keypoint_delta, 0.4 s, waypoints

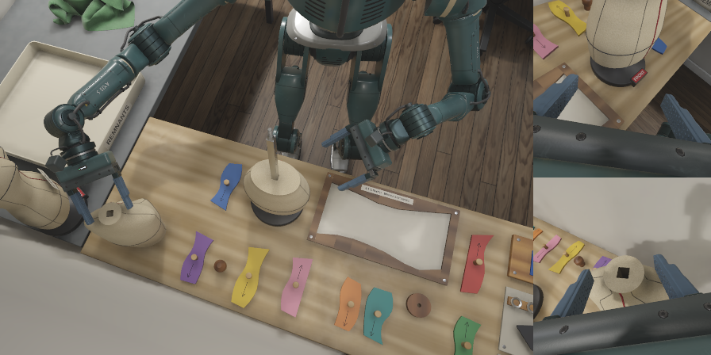R -393 729 197, 31 53 -79, -93 0 -37, 80. L 120 805 326, -78 59 -22, -27 0 96, 110. Base. Camera 940, -6 94 34, 100 6 0

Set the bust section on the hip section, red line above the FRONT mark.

R503504495499500499499500499 L500500500 B500500500
